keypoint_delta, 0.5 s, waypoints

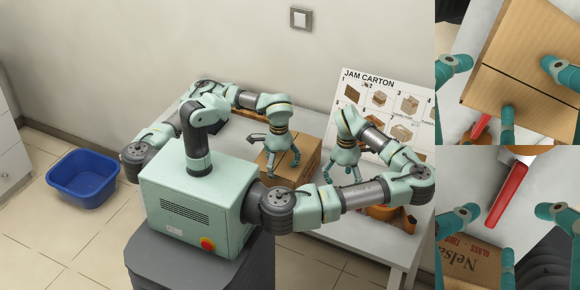R 313 1255 1250, 2 100 -2, -47 0 -88, 69, tips 0 -43 147, 37 21 147, -37 22 147. L 112 1248 1324, -1 100 -1, -52 0 86, 82, tips 0 49 146, 44 -25 147, -41 -24 146. Base. Camera 1380, -5 65 75, 100 7 0

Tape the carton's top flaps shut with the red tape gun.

R501516498505500503505501493t500500500i501500500m500500500 L501505503495500501501500494t500502501i500500500m497498501 B500500500
